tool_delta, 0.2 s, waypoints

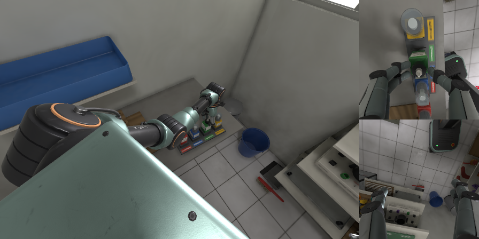R 515 507 -83, 0 100 0, -77 0 64, 126, tips 0 -75 146, 12 74 147, -12 74 147. L 162 731 503, 0 100 1, 33 1 -94, 34, tips 0 26 146, 12 -25 146, -12 -25 146. Base. Head 40 55. Camera 875, 0 82 57, 100 0 0

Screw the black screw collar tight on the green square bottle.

R501500500500500500500i500500500m500500500 L500500500500500441501t500500500i500500500m500500500 B500500500 E499500
